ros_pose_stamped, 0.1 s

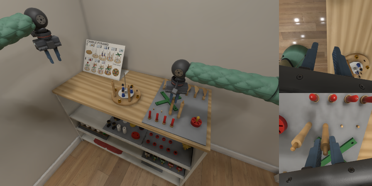R 703 -70 139, 0 0 -100, -3 100 0, 17. L 715 629 321, 0 0 -100, 88 -47 0, 31. Base. Head 11 40. Camera 147 21 645, 75 15 -65, 19 -98 0
right_pose: {position: {x: 0.7033, y: -0.0701, z: 0.1387}, orientation: {x: 0.015, y: -1.000, z: 0.000, w: 0.001}}
right_gripper: {position: 0.0174}
left_pose: {position: {x: 0.7154, y: 0.6293, z: 0.3207}, orientation: {x: 0.857, y: 0.516, z: -0.001, w: 0.001}}
left_gripper: {position: 0.0314}
base: {forward: 0.0000, left: 0.0000, turn_left: 0.000}
head: {pan: 0.196, tilt: 0.695}

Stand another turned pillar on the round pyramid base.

right_pose: {position: {x: 0.7086, y: -0.0585, z: 0.1618}, orientation: {x: 0.007, y: -1.000, z: 0.000, w: 0.001}}
right_gripper: {position: 0.0000}
left_pose: {position: {x: 0.7150, y: 0.6291, z: 0.3210}, orientation: {x: 0.857, y: 0.516, z: -0.001, w: 0.001}}
